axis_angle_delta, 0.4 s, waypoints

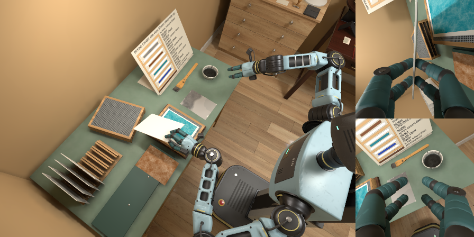R 503 -299 1051, 67 -5 -74, -38 -88 -28, 24, tips 18 -20 131, 19 20 131, -19 20 131, -19 -20 131. L 581 154 1003, 95 -2 -31, -29 31 -91, 0, tips 18 6 130, 19 -7 131, -19 -8 131, -19 5 130. Base. Camera 391 439 1853, 22 -40 -89, -83 -55 4

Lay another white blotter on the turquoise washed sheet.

right position: 0.0 0.0 0.0; rotation: 0.90 -0.35 0.25 0.1; gripper: 2.4; thumb: 0.0 0.0 0.0; index: 0.0 0.0 0.0; middle: 0.0 0.0 -0.1; ring: 0.0 0.0 0.0
left position: -5.0 -7.1 -3.0; rotation: -0.98 0.13 0.15 18.2; gripper: 0.0; thumb: 0.0 -1.3 -0.6; index: 0.0 2.2 -1.2; middle: 0.0 2.3 -1.3; ring: 0.0 -2.1 -1.3
base: 0.0 0.0 0.0
